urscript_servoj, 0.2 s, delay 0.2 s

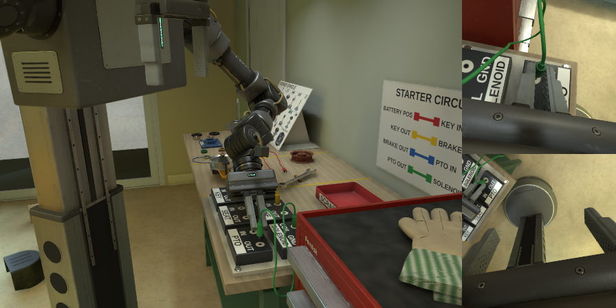R joints 140 26 -115 141 -54 27 -156, 344 -177 420, 0 0 -100, 0 -100 0, 110. L joints 33 37 -87 121 -5 -45 49, 378 32 85, 42 -62 -66, -82 -57 1, 11. Torso joints 875. Base. Camera 630 -616 454, -42 86 -29, 90 42 -3
servoj([2.4511, 0.4556, -2.0094, 2.4650, -0.9468, 0.4782, -2.7244]) # right
rq_move(0) # right
servoj([0.5768, 0.6525, -1.5141, 2.1059, -0.0844, -0.7805, 0.8593]) # left
rq_move(230) # left
set_torso([0.875])
set_base([0.000, 0.000, 0.0000])

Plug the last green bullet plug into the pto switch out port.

servoj([0.5633, 0.6484, -1.5162, 2.0894, -0.0625, -0.7763, 0.8253]) # left
rq_move(255) # left
